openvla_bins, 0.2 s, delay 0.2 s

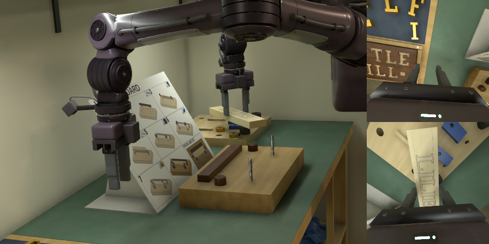R 164 -36 1907, 6 97 23, 91 -15 39, 58. L -124 112 1195, 7 97 22, 30 -23 93, 42. Base. Camera 514, -6 -97 -22

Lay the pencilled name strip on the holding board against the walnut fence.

144 130 91 124 82 117 110 128 128 128 128 128 128 97 128 128 128
